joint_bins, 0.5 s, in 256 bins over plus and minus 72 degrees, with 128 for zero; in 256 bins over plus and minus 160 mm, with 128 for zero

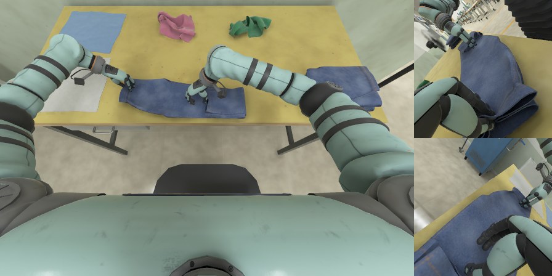R joints 65 27 -60 90 95 -77 -2, 452 35 830, 0 -11 -99, 0 99 -11, 32, tips 13 17 104, 18 62 106, 3 62 106. L joints 51 59 -44 62 142 -92 -63, 525 336 819, 0 -6 -100, 0 100 -6, 0, tips 9 -29 104, 18 -37 104, 3 -40 105. Torso joints 230. Base. Head 0 63. Camera 125 0 1325, 32 0 -95, 0 -100 0

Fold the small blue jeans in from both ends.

131 133 131 135 134 126 132 101 128 128 128 128 128 128 128 128 128 131 133 128 139 130 127 139 0 128 128 128 128 128 128 128 128 128 128 128 128 128 128 128
